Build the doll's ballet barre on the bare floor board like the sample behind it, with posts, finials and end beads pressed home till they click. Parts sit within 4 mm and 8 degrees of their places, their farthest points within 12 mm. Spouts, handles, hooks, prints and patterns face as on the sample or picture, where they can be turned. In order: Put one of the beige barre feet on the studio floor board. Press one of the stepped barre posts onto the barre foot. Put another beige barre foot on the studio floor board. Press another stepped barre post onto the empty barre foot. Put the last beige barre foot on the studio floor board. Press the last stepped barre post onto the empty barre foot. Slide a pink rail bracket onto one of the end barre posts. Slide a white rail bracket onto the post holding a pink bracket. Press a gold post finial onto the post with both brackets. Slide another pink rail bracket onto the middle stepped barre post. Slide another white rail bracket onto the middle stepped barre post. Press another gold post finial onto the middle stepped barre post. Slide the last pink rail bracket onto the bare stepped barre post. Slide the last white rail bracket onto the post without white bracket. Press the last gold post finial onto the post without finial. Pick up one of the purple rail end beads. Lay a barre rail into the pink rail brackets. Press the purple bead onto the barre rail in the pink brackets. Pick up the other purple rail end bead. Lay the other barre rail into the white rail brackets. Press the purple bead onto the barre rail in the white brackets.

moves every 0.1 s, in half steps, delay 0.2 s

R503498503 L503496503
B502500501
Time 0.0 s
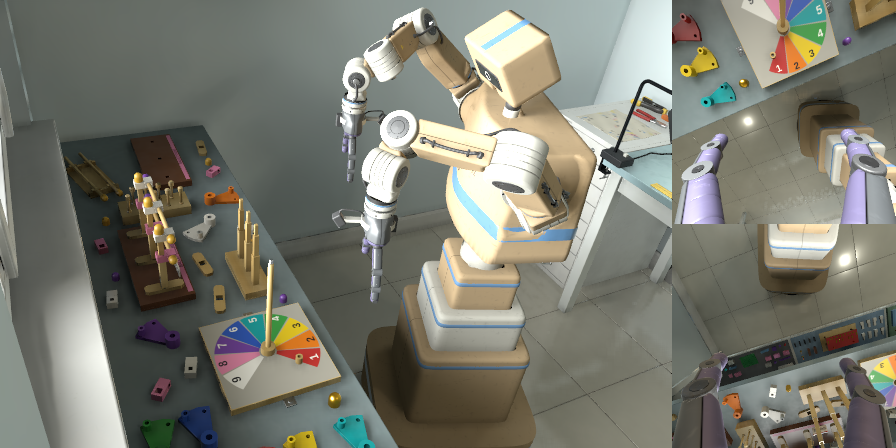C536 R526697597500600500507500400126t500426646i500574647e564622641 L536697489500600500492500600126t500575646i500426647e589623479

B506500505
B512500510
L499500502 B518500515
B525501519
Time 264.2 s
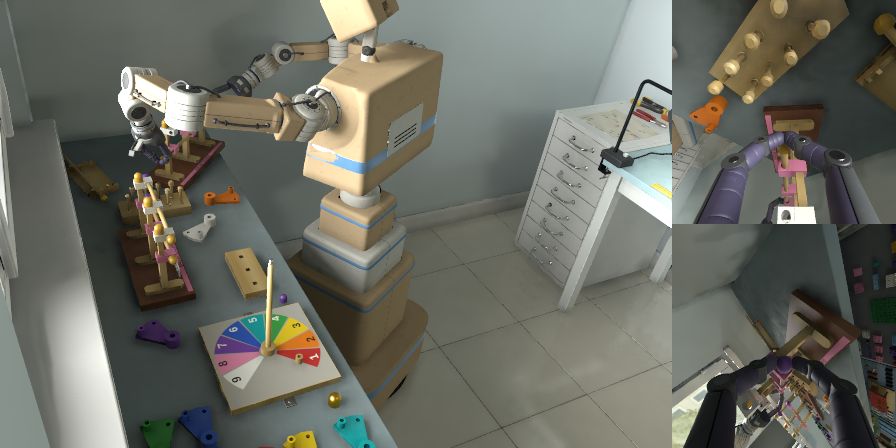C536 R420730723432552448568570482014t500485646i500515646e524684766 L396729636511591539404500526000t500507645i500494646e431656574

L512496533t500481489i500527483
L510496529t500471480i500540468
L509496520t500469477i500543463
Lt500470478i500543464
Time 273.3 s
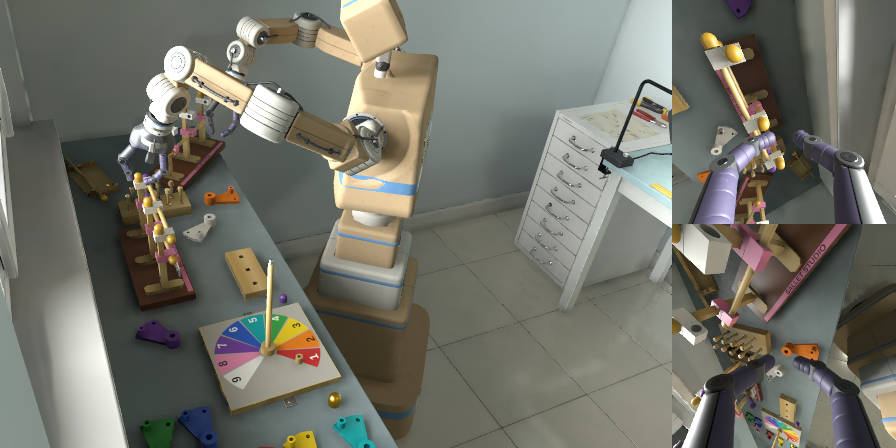C536 R433718658477587457583541537020t500482646i500518646e491658724 L412691542464593507409467475020t500518646i500482647e489632521

B491508528
B495504515
B499504509
B502508517
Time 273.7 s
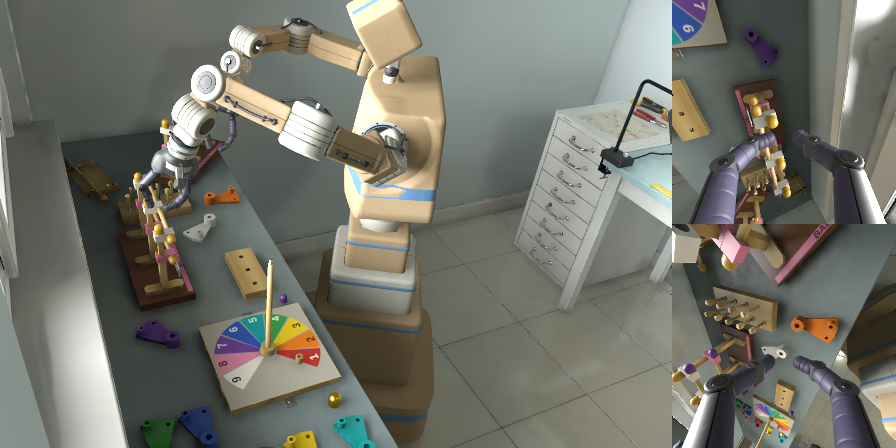C536 R434718643481587455580541544020t500482646i500518646e486658714 L424691526463593504412467467020t500518646i500482647e501632512

B503515532
B503522545
B503528556
B503532567
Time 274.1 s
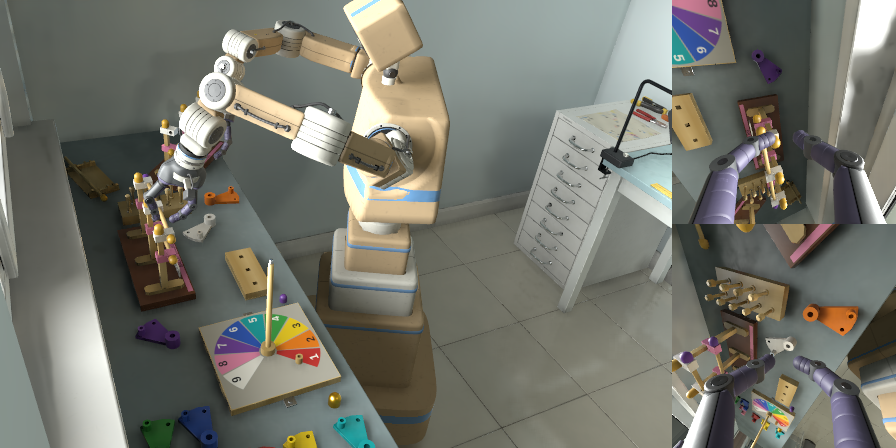C536 R432719630484587453577541550020t500482646i500518646e481658706 L430691512463593501414467461020t500518646i500482647e507632505

B503534571
B503536575
B503535573
B503533568
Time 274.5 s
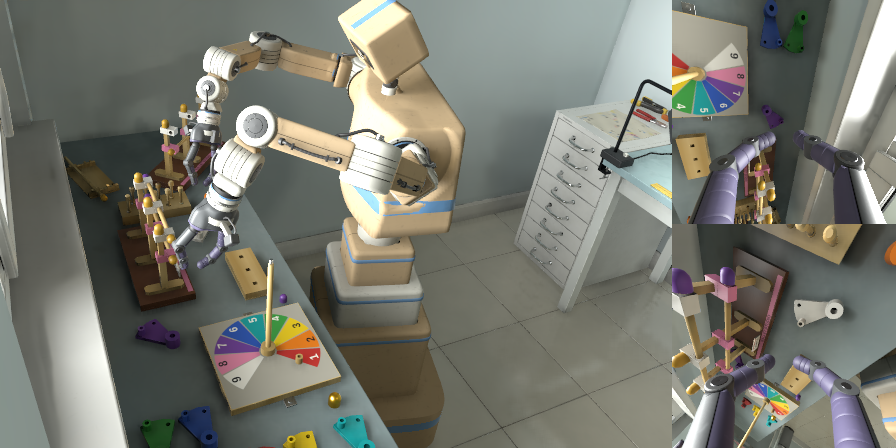C536 R432718591494587451565541564020t500482646i500518646e465658677 L454691475464593494424466445020t500518646i500482647e529632485

B503529559
B503524551
B502518538
B501511523
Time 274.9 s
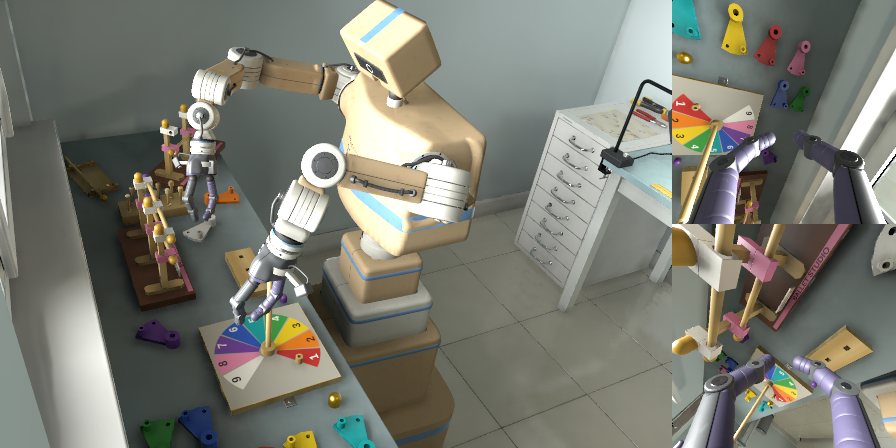C536 R439718554503587451552541575020t500482646i500518646e455658643 L483691444466593487436467431020t500518646i500482647e556632468

hold
hold
hold
hold
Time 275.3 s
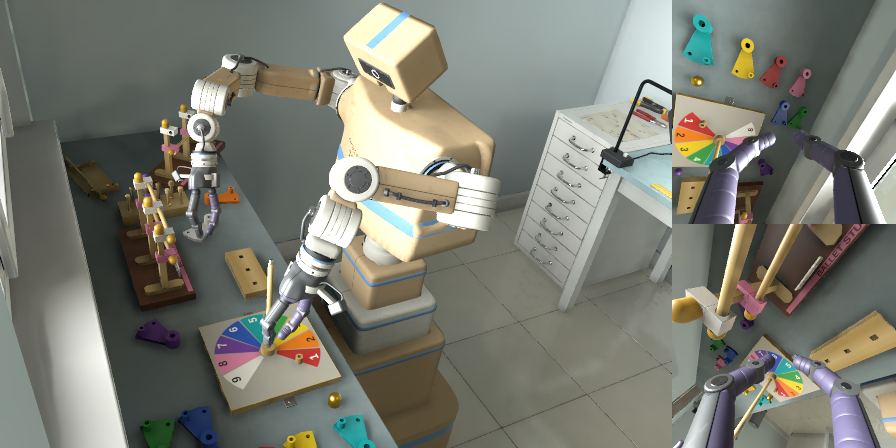C536 R443718543506587451547541578020t500482646i500518646e453658631 L493691437466593485440466428020t500518646i500482647e567632463

L504500498
hold
hold
R506500502501510493500t500498500i500502500
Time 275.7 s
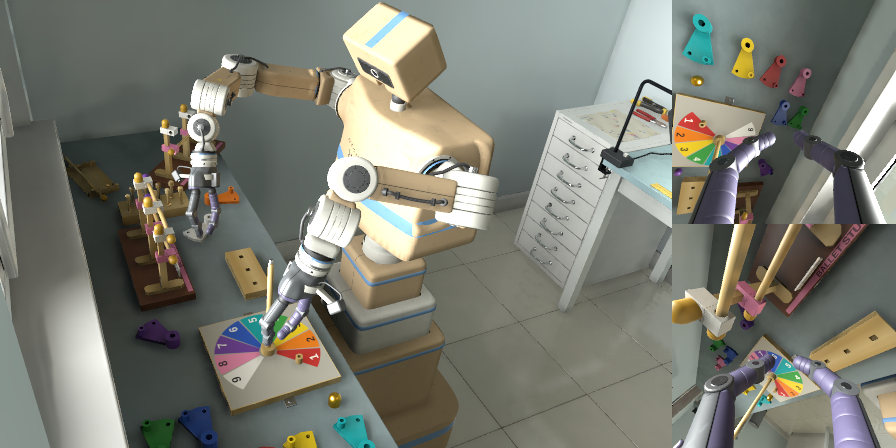C536 R443718543506587451547541578020t500482646i500518646e453658630 L492691436467593485439467428020t500518646i500482647e567632463

R514504501501522483500t500494500i500505500
R523510501502538468500t500495500
R528512500503552458500
R534516499508564449500
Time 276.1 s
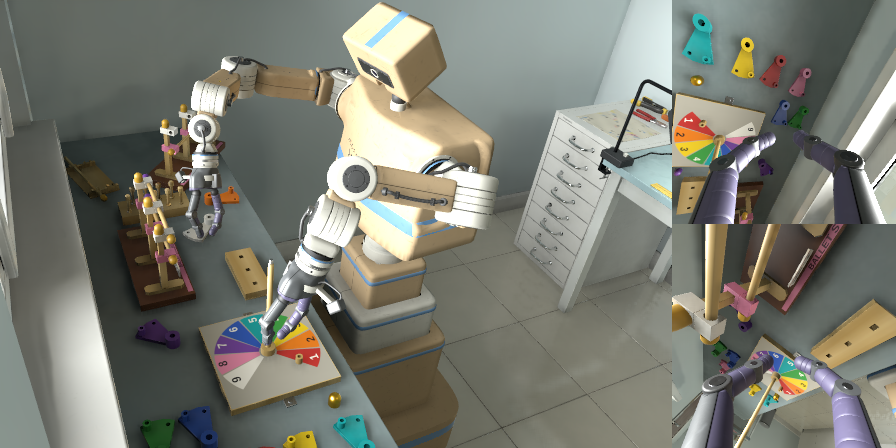C536 R446720543509587451564533570028t500477646i500522646e453660630 L492691437467593485439467428020t500518646i500482647e567632463

R537520499511572442500
R538520498514572442500e502524494
R541520497515572440500
R541518497519574438500
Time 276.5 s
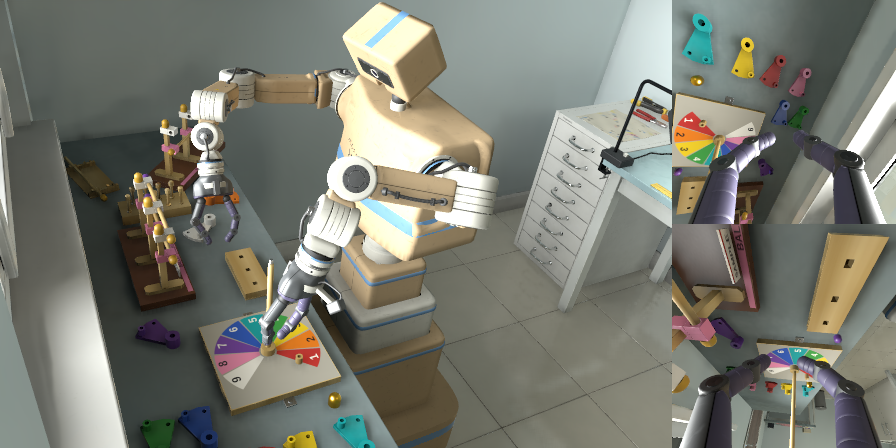C536 R452724542517585450594502535030t500477646i500523646e452666630 L492691437467593485439467428020t500518646i500482647e567632463

R540520499522574438500e503532493
R540520499524572439500e503530493
R540520499526570439500e506534492
R541518497528570440500e505528491
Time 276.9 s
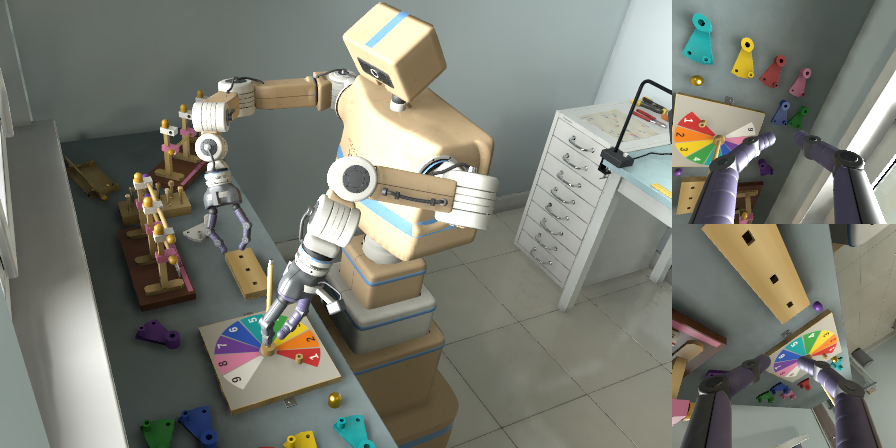C536 R462729541529582450585454474030t500476646i500523646e452674629 L492691437467593485439467428020t500518646i500482647e567632463

R541520497531570437500e506532492
R538518498531566440500e506528492
R540520499535566438500e506528489
R540520499538564441500
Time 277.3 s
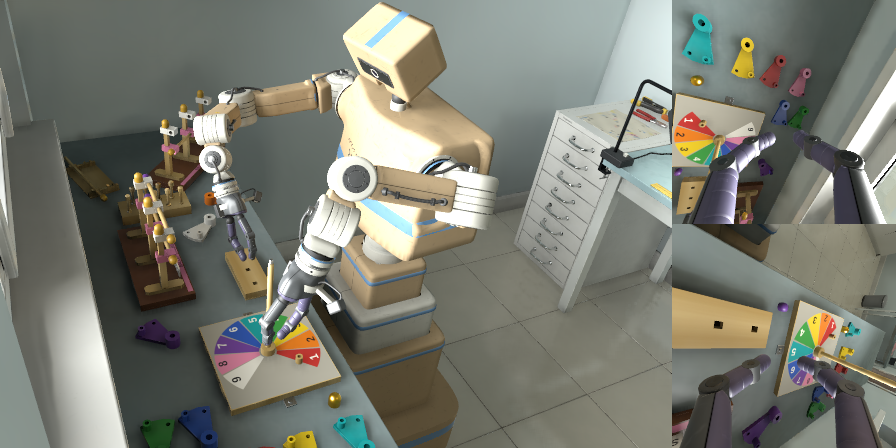C536 R469733540538578450541437434030t500476646i500523646e453679628 L492691437466593485439467428020t500518646i500482647e567632463

R538520498541564440500e510530488
R539522496544564440500e513530487
R541524497544560443500e515536484
R539526496539552449500e517538485
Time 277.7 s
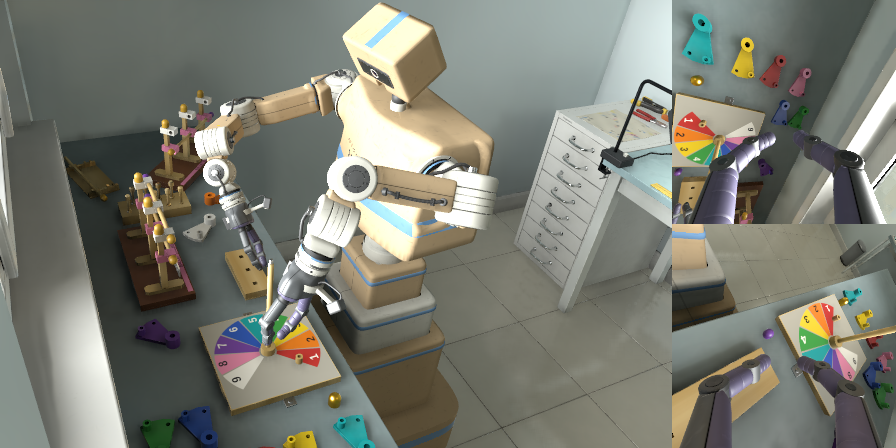C536 R479738538549572451470461413030t500476646i500523646e455687626 L492691437467593485439467428020t500518646i500482647e567632463

R535530495534542458500e515528484
R528532494524528471500e513518487
R519528495513516484500
R510516498
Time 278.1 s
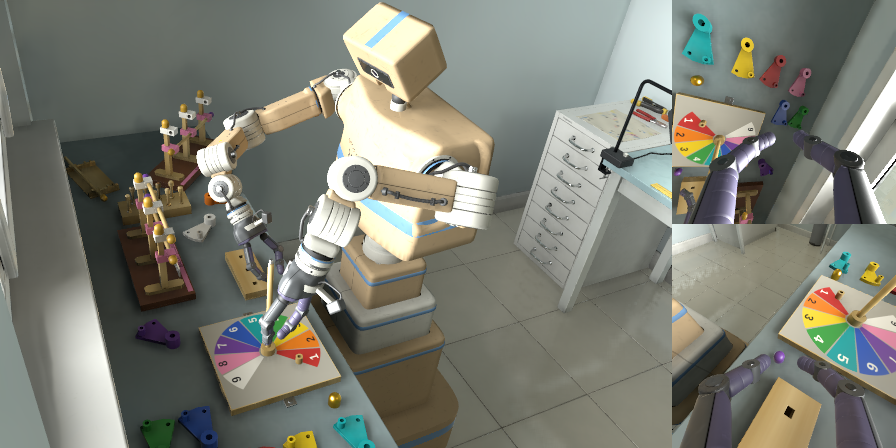C536 R485744537556568452438495421030t500476646i500523646e458693624 L492691437467593485439467428020t500518646i500482647e567632463

hold
hold
hold
R507512501
R513528497
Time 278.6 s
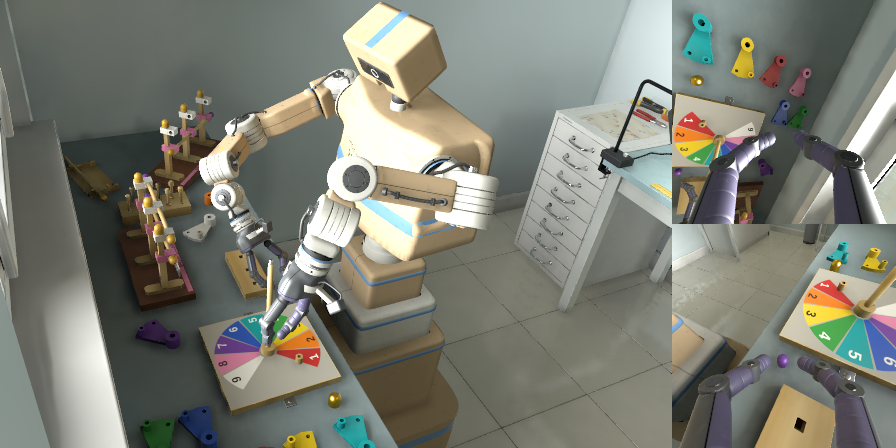C536 R487747536556567452435500424030t500476646i500523646e459695623 L492691437467593485439467428020t500518646i500482647e567632463

R515534494
R513534493
R511528496
R507516498
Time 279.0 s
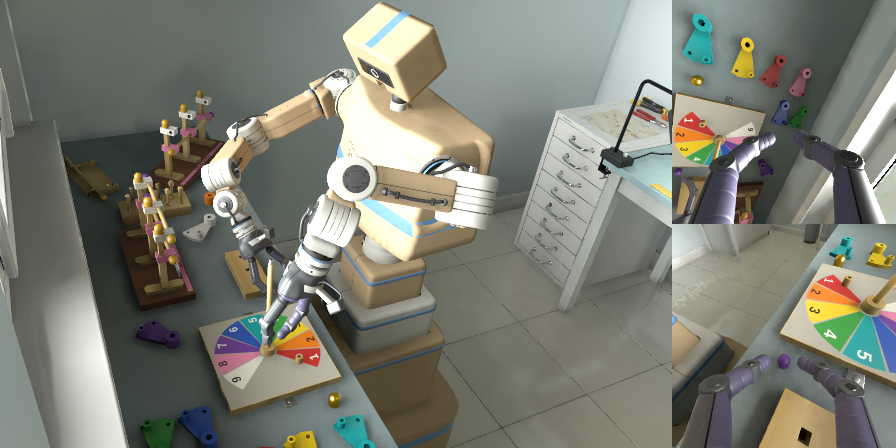C536 R489752535556567452435500424030t500476646i500523646e461698621 L492691437467593485439467428020t500518646i500482647e567632463

R504506498
hold
hold
R502496504t500506500i500495500
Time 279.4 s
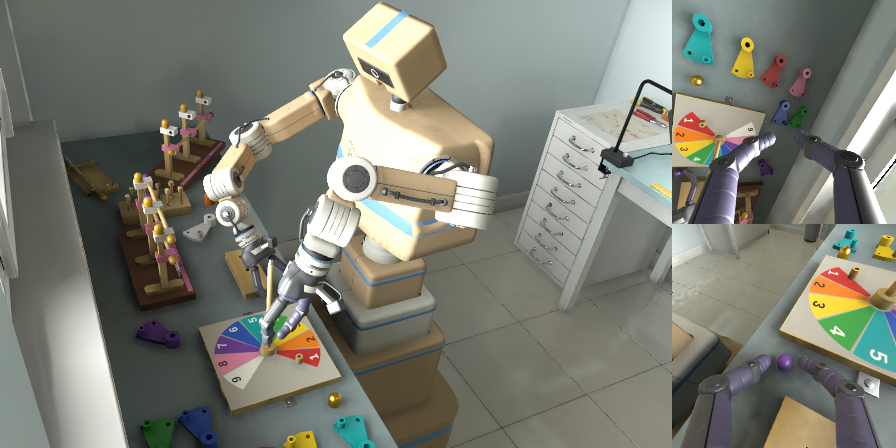C536 R490757533556567452435500424030t500476646i500523646e463700620 L492691437467593485439467428020t500518646i500482647e567632463

hold
R502498504
Rt500503500i500495500
Rt500506498i500492498
